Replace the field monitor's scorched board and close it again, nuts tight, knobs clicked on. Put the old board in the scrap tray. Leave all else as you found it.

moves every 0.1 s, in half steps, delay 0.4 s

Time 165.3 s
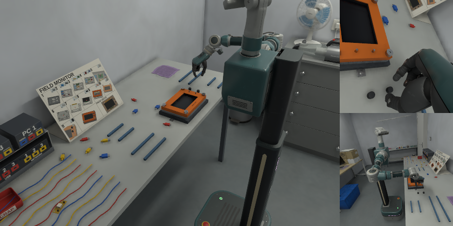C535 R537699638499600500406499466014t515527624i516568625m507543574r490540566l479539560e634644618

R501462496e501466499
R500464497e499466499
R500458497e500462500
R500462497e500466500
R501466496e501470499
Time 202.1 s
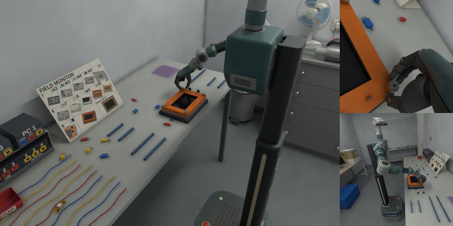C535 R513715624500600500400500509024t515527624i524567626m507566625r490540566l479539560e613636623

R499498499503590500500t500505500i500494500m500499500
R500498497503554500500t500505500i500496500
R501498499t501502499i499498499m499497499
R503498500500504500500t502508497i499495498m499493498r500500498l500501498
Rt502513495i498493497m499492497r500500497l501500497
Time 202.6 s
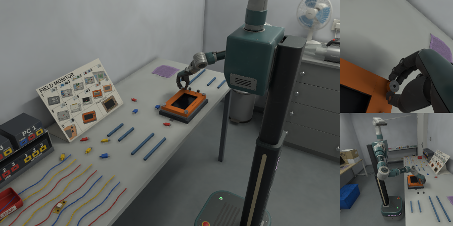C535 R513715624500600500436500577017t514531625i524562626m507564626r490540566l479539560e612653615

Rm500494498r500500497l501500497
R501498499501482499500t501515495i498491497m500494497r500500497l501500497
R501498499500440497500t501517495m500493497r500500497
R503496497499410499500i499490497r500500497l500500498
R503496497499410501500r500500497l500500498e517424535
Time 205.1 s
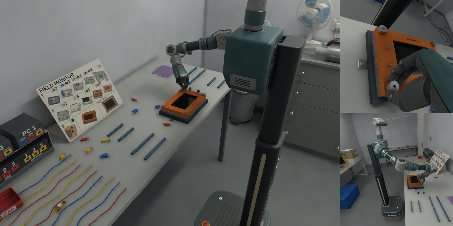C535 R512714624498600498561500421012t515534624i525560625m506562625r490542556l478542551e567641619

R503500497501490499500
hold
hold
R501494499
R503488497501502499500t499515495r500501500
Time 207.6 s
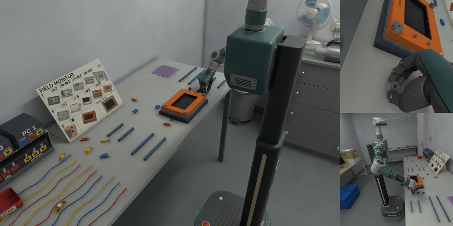C535 R549728632499600500426499432012t514533624i523560625m506562625r490543556l478542551e621629622

Rt501513496i499492497m500494498
Rt500506498i499496499m500497499
Rt500499500i500501500m500501500
Rt500499500
Rt500499500i500502500m500502500
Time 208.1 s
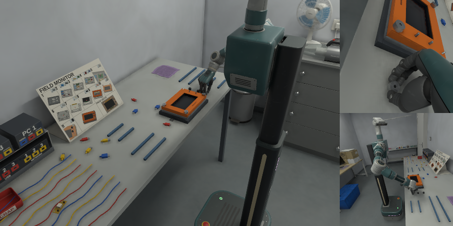C535 R549729632499600500426499432013t514533624i524560625m506562625r490543556l478542551e621630622

Rt500498500i500502500m500502500
Rt500496500i500504500m500504500
Rt501494500i500506500m500506500r500498503l500498504
Rm500504500r500497504l500499503
Rm501501500r500498506l501498506
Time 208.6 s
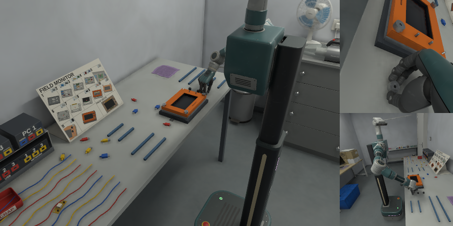C535 R549729632499600500427499432018t514531624i524563625m506565625r490543556l478542551e621630622

Rl500499503
Rl500500503
Rr500500502l500500502
Rr500500502
Rr500500502
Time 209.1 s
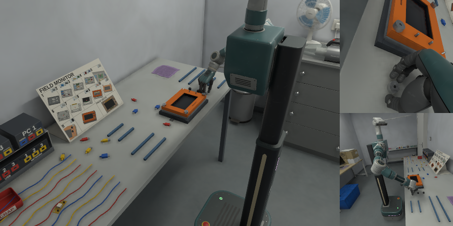C535 R549729632499600500427499432029t515525624i524569625m507569625r490540563l478540557e621629622

R500496497t500498500i500501500m500501500r500500502l501500501
R500474497
R500440497i500501500m500501500
R498414487
R495406473
R485430445
R479466414
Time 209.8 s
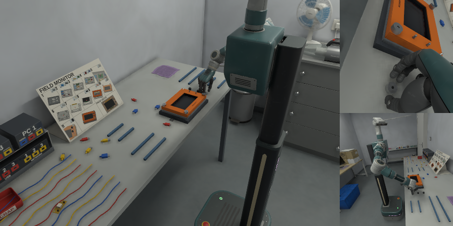C535 R549720632499600500427499432032t515523624i524570625m507570625r490540566l479540559e623626622

R475496403
R477508410
R483510433
R490506461
R496502480
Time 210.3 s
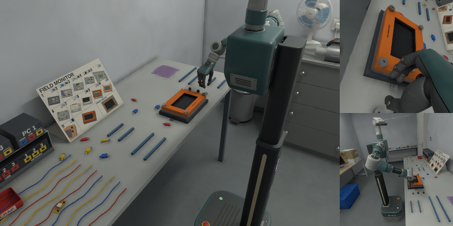C535 R545709616499600501427500432032t515523624i524570625m507570625r490540566l479540559e628618621

hold
hold
hold
R500506497
R500514497
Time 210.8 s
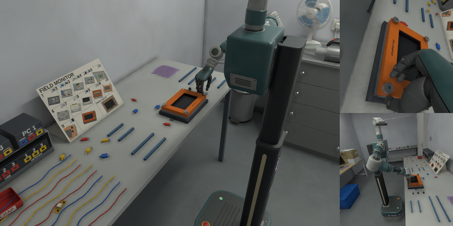C535 R542711607499600500427500432032t515523624i524570625m507570625r490540566l479540559e627620622

R500516497
R501512499
R500510497
R500510497
hold
hold
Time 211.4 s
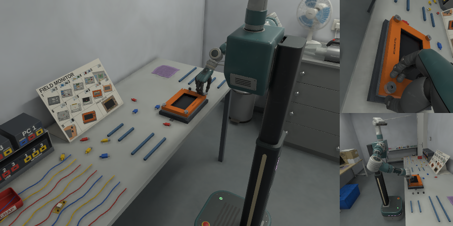C535 R542714607499600500427499432032t515523624i524570625m507570625r490540566l479540559e626622622

hold
Rt500504501i500495500m500495500
hold
Rt500505500i500494500m500495500
Rt500506500i500494500m500495500
Rt500506500i500494500m500495500
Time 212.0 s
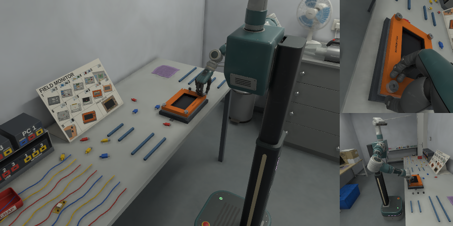C535 R542715607499600500427499432030t515524624i524569626m507569625r490540566l479540559e626622622

Ri500499500m500500499
Rt500505499m500501499
Ri499496499m500496499
Rt501510497i499491498m499492498r500500498l500500499
Rt501511496i498490497m499490497r500500497l500500497
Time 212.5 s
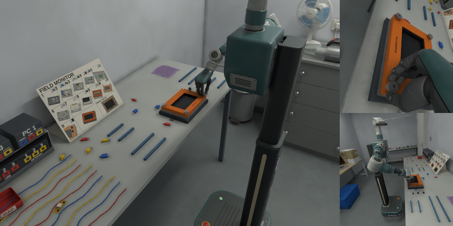C535 R542715607499600500427499432016t515531625i524562626m507563626r490540566l479540559e626622622

Rt501512496r500500497
Rm500493497r500500497l501500498
Rt501514495i499491497m500493497r500500497l501501498
Rt502516495i498490497m500492497r500500497l501501498
Rt502517495m500491497r500500497l500500498
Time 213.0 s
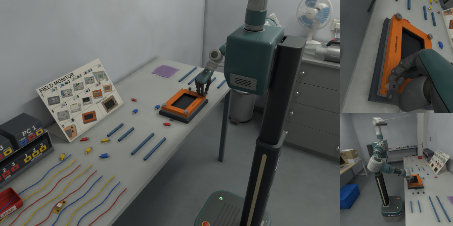C535 R542715607499600500427499432013t515533624i524561626m506562625r490540563l479540556e626622622

R501500499500476500500r500501497l500500498
R500500497500432500500i498489496l500500498
R500500497500400500500e440542512
R500500497500388500500t501516494r499501498l500501499
R500500497501386499500
R500500497501386499500
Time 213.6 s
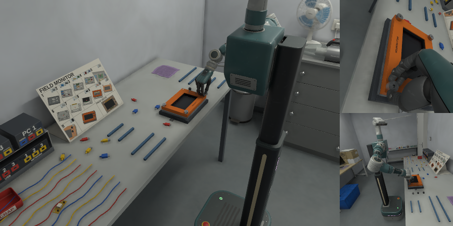C535 R542715607499600500436499423012t515534624i524561626m506562626r490541558l479540553e623626622

R500500497501388499500r500502499l500501499
R501498499501388499500e427520503
R501498499501388499500
R500500497501388499500
R501500496500388500500t501509498i499495499m500496499
